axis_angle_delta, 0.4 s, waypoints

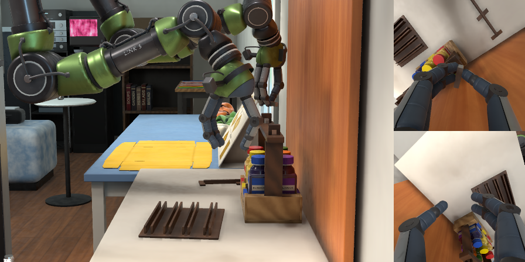R 513 -301 223, -1 2 -100, -87 50 2, 41, tips 0 -30 146, 12 28 147, -12 28 147. L 622 128 256, -7 -4 -100, 67 74 -8, 5, tips 0 11 145, 12 -10 147, -12 -12 146. Base. Camera 475 -1487 425, -2 99 -15, 100 2 0

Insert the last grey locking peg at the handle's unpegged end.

right position: 0.0 -0.1 0.0; rotation: 0.99 -0.17 0.00 0.1; gripper: 4.1; thumb: 0.0 0.0 0.0; index: 0.0 0.0 0.0; middle: 0.0 0.0 0.0
left position: -1.0 -15.8 1.7; rotation: 0.20 0.07 -0.98 31.4; gripper: 0.0; thumb: 0.0 -1.2 -0.6; index: 0.0 1.1 -0.5; middle: 0.0 0.9 -0.4
base: 0.0 0.0 0.0
